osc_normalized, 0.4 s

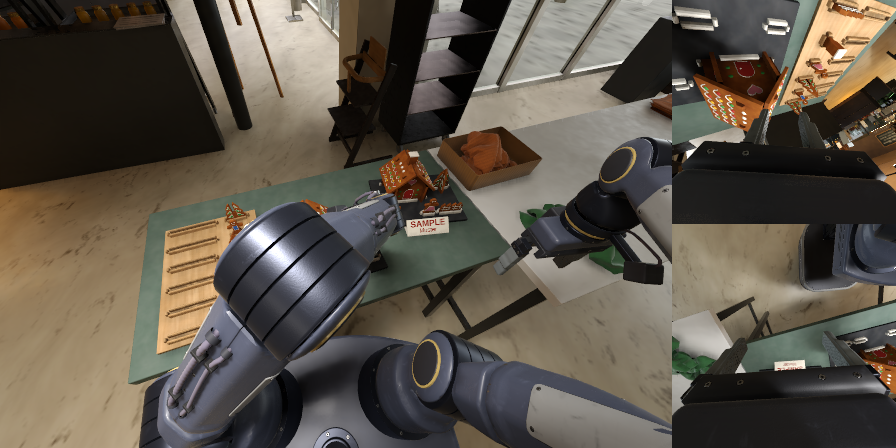R 214 -394 1119, 0 0 -100, 0 100 0, 110. L 413 -1 1005, 39 60 -70, -36 80 48, 43. Base. Camera 44 -11 1538, 59 -7 -81, -12 -99 0

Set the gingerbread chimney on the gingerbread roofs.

[0.000, 0.000, 0.000, 0.000, 0.000, 0.000, -1.00, -0.053, 0.219, 0.001, -0.321, -0.108, 0.316, 0.23, 0.000, 0.000, 0.000]
